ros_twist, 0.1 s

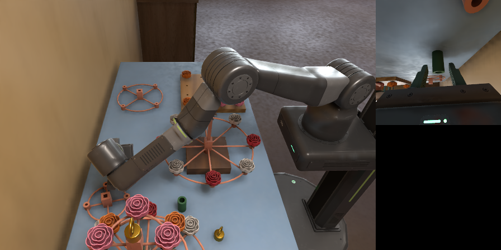R 765 52 42, 7 -70 -71, 99 11 0, 46. Base. Camera 571 662 727, -4 -73 -68, -100 4 2

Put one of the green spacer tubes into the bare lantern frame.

twist: {linear: {x: 0.000, y: 0.000, z: 0.000}, angular: {x: 0.00, y: 0.00, z: 0.00}}
gripper: {position: 0.046}
cmd_vel: {linear: {x: 0.000, y: 0.000}, angular: {z: 0.00}}
